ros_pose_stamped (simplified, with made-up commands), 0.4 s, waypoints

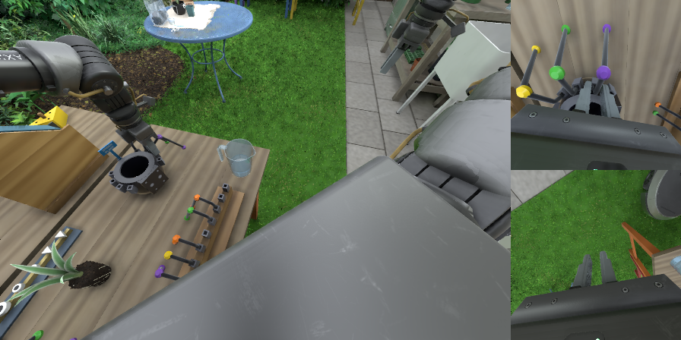R 395 -704 263, 12 7 -99, -54 84 0, 16. L 604 73 105, -1 0 -100, -92 -40 1, 18. Base. Camera 110 -36 553, 46 -28 -84, -51 -86 0
right_pose: {position: {x: 0.3948, y: -0.7044, z: 0.2628}, orientation: {x: -0.278, y: 0.958, z: 0.019, w: 0.067}}
right_gripper: {position: 0.0162}
left_pose: {position: {x: 0.6039, y: 0.0734, z: 0.1052}, orientation: {x: 0.836, y: -0.548, z: -0.002, w: 0.003}}
left_gripper: {position: 0.0179}
base: {forward: 0.0000, left: 0.0000, turn_left: 0.000}

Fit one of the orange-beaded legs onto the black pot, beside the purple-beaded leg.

right_pose: {position: {x: 0.3949, y: -0.7045, z: 0.2625}, orientation: {x: -0.278, y: 0.958, z: 0.019, w: 0.067}}
left_pose: {position: {x: 0.6005, y: 0.0733, z: 0.1330}, orientation: {x: 0.846, y: -0.533, z: -0.002, w: 0.002}}
base: {forward: 0.0000, left: 0.0000, turn_left: 0.001}
